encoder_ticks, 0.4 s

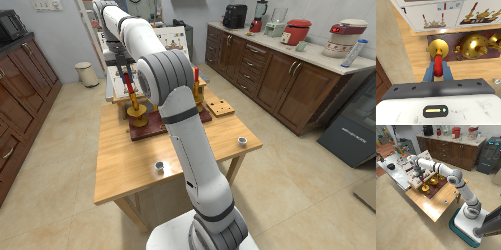R joints -12 29 55 0 96 14, 639 124 265, 0 0 -100, -4 -100 0, 19. Torso joints 273. Base. Head -23 43. Camera 0 118 550, 67 -29 -68, -39 -92 0
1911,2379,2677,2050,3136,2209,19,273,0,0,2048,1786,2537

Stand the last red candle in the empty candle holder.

1912,2375,2700,2050,3117,2208,0,273,0,0,2048,1786,2538
